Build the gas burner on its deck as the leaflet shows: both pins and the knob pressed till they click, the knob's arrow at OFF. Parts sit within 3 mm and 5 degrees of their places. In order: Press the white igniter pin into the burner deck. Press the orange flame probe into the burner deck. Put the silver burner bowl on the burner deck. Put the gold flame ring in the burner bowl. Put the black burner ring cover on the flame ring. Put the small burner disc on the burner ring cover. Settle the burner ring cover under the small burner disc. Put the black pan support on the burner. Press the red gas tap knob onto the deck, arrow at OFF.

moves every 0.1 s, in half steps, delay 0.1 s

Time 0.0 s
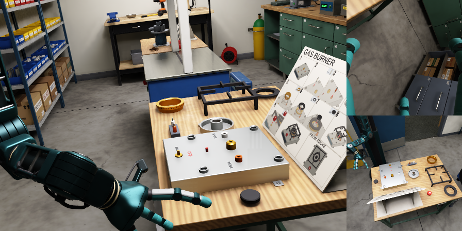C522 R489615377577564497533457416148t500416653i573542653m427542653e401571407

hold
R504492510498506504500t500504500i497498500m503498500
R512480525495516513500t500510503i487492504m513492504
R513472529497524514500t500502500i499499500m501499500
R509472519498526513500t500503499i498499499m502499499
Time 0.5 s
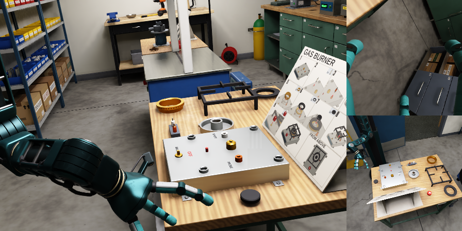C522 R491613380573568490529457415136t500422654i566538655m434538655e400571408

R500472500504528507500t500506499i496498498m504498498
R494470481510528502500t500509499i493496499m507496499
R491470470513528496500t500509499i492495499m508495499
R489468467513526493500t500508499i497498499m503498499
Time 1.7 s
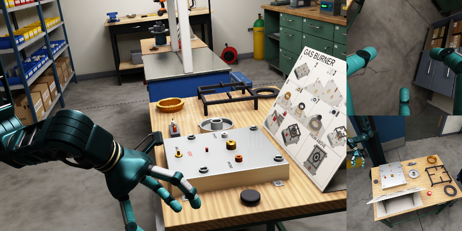C522 R489603374566571476502466406099t500440653i550529653m450529653e399571409

B500500507
B500500516
B500500527
R501500501 B500500536
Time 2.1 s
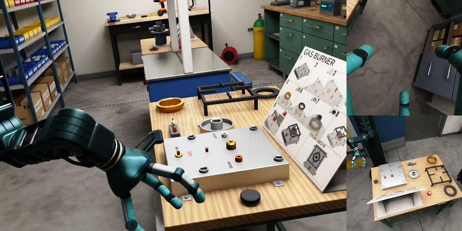C522 R490603377567571478505466406110t500436653i555531652m445531652e398571409

B500500545
B500500553
B500500561
B500500567
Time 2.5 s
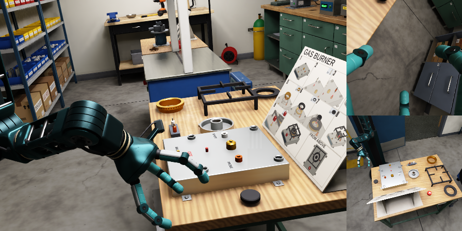C522 R492603392569571487517466408110t500436653i555532652m445532652e398571411

R500500503 B500500573
B500500577
B500500580
B500500584
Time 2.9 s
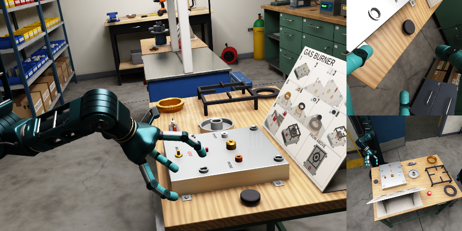C522 R492603416571571502536466413110t500436653i555532652m445532652e396571414

B500500585
B500500586
B500500584
B500500582
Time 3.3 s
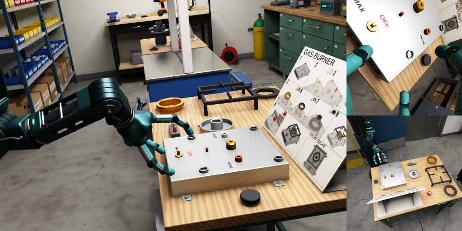C522 R486603442568571519556466425110t500436653i555532652m445532652e393571416

B500500578
B500500574
B500500568
B500500562
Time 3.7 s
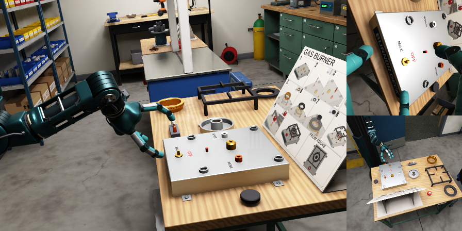C522 R475603464562571534572466439110t500436653i555532652m445532652e389571418

R501500499 B500500554
B500500546
B500500537
B500500528
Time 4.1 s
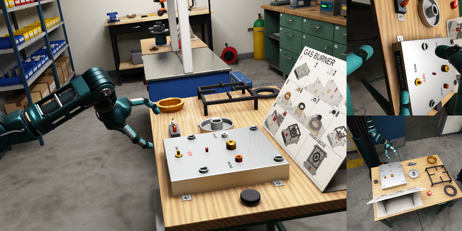C522 R465603477556571543580466451110t500436653i555532652m445532652e387571419

B500500518
R501500499 B500500509
B505500502
B516500499
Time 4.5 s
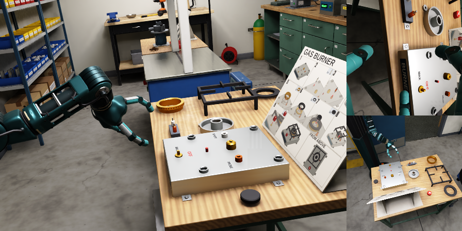C522 R461603480554571545582466455110t500436653i555532652m445532652e386571419

R501500501 B530500499
B542500500
B552500500
B560500499
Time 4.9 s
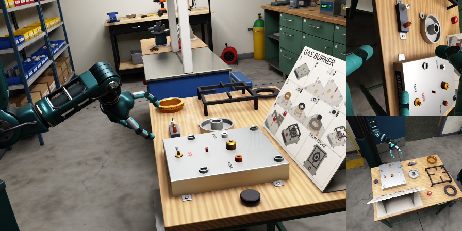C522 R467603492554571545582466454110t500436653i555532652m445532652e390571429

B565500499
B565500499
B563500500
B558500500
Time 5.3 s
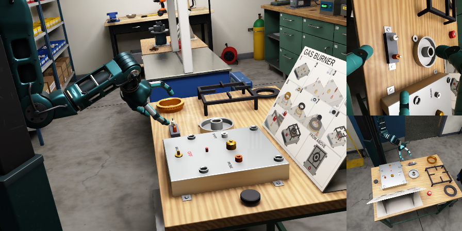C522 R478603517554571545582466454110t500436653i555532652m445532652e401571453

B550500500
B539500499
B526500499
B512500500
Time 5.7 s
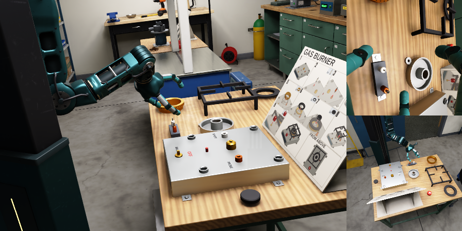C522 R486603535554571545582466454110t500436653i555532652m445532652e409571473

hold
hold
hold
hold
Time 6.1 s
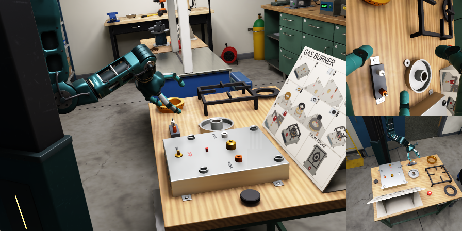C522 R486603535554571545582466454110t500436653i555532652m445532652e410571475

hold
R501502501497508514500t500505500i496498500m504498500
R501502499493514528500t500509500i492495501m508495501
R501502499493518534500t500504500i498499500m502499500
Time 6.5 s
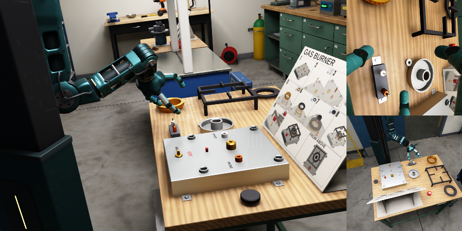C522 R486603536551575542582471452105t500439653i553530652m447530652e411571476

R501504499492520532500t500505500i496498500m504498500
R500506500492522532500t500507500i496498500m504498500
R501506501489522532500t500508500i492496500m508496500
R500506500489524529500t500507500i490494500m510494500
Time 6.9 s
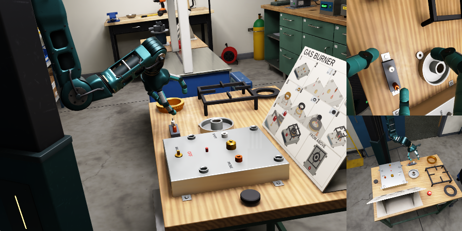C522 R485605535537588531580487441091t500448653i547527653m453527653e420571480

R499508499489524529500t500510500i490494500m510494500
R500510497489526529500t500511500i490494500m510494500
R501510499489526526500t500509499i490494498m510494498
R500512497488526525500t500501500i499499500m501499500
